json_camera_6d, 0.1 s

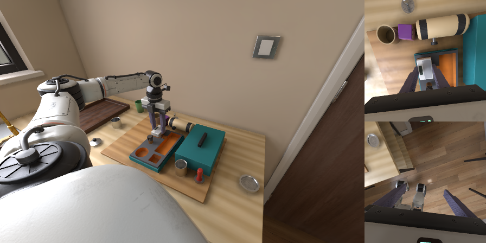R 309 261 103, 0 82 57, 58 46 -67, 128. L -120 39 730, 0 82 57, 89 26 -37, 45. Base. Head 54 34. Camera 1276, 0 -82 -57
{"right": {"position": [0.309, 0.261, 0.103], "rotation": [0.812, -0.330, 0.482, 0.584, 0.459, -0.669], "gripper": 0.128}, "left": {"position": [-0.120, 0.039, 0.730], "rotation": [0.452, -0.507, 0.734, 0.892, 0.256, -0.373], "gripper": 0.045}, "base": [0.000, 0.000, 0.000], "head": [0.947, 0.601]}

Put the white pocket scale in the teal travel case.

{"right": {"position": [0.310, 0.261, 0.103], "rotation": [0.812, -0.330, 0.482, 0.584, 0.459, -0.669], "gripper": 0.128}, "left": {"position": [-0.120, 0.042, 0.733], "rotation": [0.459, -0.497, 0.736, 0.888, 0.262, -0.377], "gripper": 0.037}, "base": [0.000, 0.000, 0.000], "head": [0.944, 0.601]}
